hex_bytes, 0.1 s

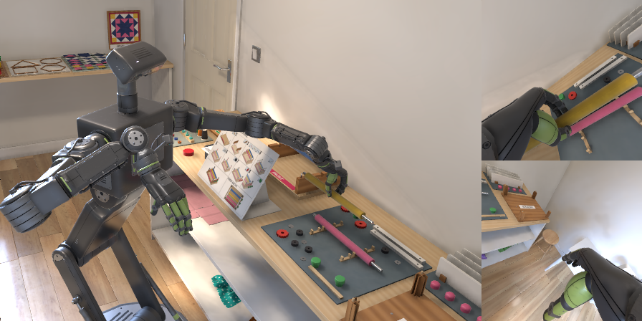R -140 688 1040, 0 100 0, 82 0 -57, 96, tips 15 -12 123, 21 106 124, 4 106 125, -13 107 122, -28 104 102. L 390 859 1524, 0 100 0, -87 0 -50, 23, tips 15 -27 124, 24 -65 126, 6 -65 125, -10 -43 56, -22 -42 51. Base. Camera 1857, 3 44 90, 100 -6 0

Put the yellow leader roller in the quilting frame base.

800800800800800800000800800800800800800800800800800800800800800800800800800800800800EB38008008008008008008008008008008008008008008007888907FB
